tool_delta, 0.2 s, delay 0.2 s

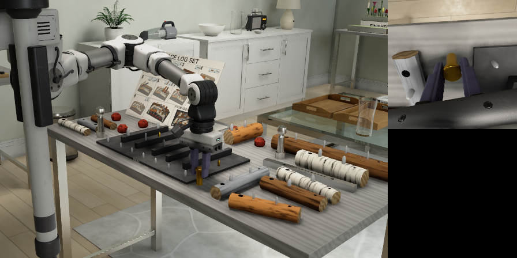R 28 512 1230, -1 100 0, -80 -1 60, 24. Base. Camera 565, 1 30 95, 100 -2 0

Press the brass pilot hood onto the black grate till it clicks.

R434513466500500472476
